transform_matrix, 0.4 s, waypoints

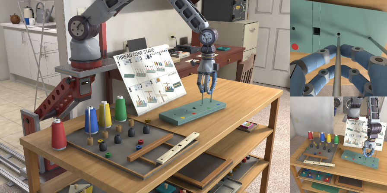R 824 194 109, 2 0 -100, 1 100 0, 1, tips 18 -8 146, 18 9 146, -18 6 146, -18 -6 146. Base. Camera 1521 -1093 564, -61 73 -32, 77 64 0
matrix: -1.000 0.013 0.024 0.824 0.013 1.000 -0.002 0.194 -0.024 -0.002 -1.000 0.109; gripper: 0.001; thumb: 0.018 -0.008 0.146; index: 0.018 0.009 0.146; middle: -0.018 0.006 0.146; ring: -0.018 -0.006 0.146
base: 0.000 0.000 0.000

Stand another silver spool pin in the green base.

matrix: -1.000 0.013 0.017 0.820 0.013 1.000 -0.008 0.194 -0.017 -0.008 -1.000 0.103; gripper: 0.000; thumb: 0.018 -0.002 0.144; index: 0.018 -0.001 0.142; middle: -0.018 -0.002 0.142; ring: -0.018 0.002 0.142
